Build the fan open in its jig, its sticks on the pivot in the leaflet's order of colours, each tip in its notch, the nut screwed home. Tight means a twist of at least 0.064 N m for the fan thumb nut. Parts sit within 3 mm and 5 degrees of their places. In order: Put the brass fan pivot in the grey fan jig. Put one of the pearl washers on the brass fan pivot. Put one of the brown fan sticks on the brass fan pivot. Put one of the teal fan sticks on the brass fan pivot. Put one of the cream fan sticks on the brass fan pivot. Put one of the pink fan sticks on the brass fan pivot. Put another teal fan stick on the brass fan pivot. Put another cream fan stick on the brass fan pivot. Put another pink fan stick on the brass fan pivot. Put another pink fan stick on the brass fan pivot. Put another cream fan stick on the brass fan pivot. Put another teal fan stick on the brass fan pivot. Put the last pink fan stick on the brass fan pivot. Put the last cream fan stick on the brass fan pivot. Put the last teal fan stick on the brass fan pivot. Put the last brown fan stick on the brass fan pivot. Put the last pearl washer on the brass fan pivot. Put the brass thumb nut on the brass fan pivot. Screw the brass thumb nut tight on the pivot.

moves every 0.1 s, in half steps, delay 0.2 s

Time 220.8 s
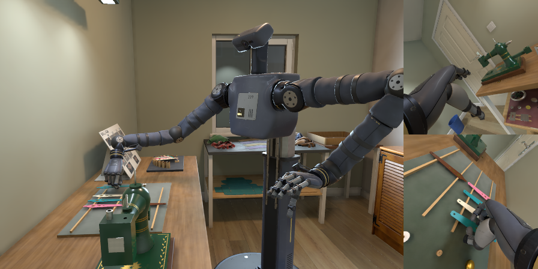C509 R403604534500600501505501400008t517529606i518560607m506543571r490541563l479540557e465553597 L555576421440570460558572539096t515512623i521394624m504394625r487393622l472396602e632495419

R544472578499492498500
R551492588499490498500e536490593
R553502591502490499500
R553502591502490499500
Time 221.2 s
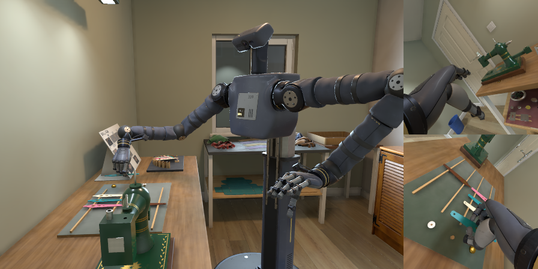C509 R410595547499600501510501401008t517529606i518560607m506543571r490541563l479540557e469552611 L555576421440570460558572538096t515512623i521394624m504394625r487393622l472396602e632495419

R553502591499490498500
R552502592499490498500
R547502594500490497500
R543502595500488497500
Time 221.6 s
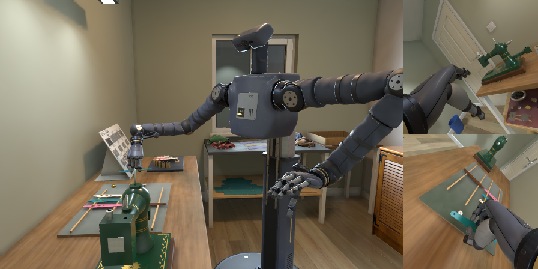C509 R420595564499600501516501401008t517529606i518560607m506543571r490541563l479540557e478548631 L555576421440570460558572538096t515512623i521394624m504394625r487393622l472396602e632495419

R540502597500488500500
R538502598500488500500
R535502601502490499500
R532502601502490499500
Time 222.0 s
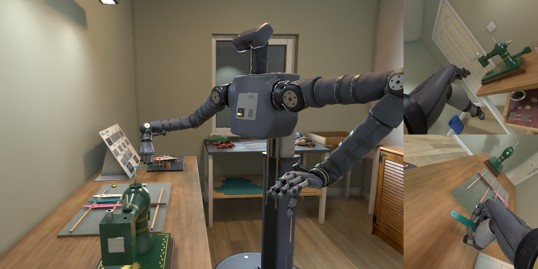C509 R431595587499600501526501403008t517529606i518560607m506543571r490541563l479540557e489540645 L555576421440570460558572538096t515512623i521394624m504394625r487393622l472396602e632495419

R530502601502488499500
R525504602502488499500
R524504603502488499500
R522502604502488499500
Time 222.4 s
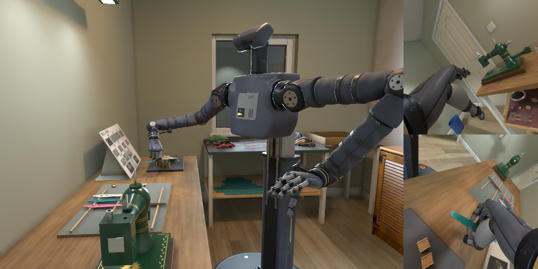C509 R438595609499600501534501406008t517529606i518560607m506543571r490541563l479540557e499536653 L556576421440570460558572538096t515512623i521394624m504394625r487393622l472396602e632495419

R522502604502488499500
R519504604502490499500
R518504605502490499500
R515504602502488499500
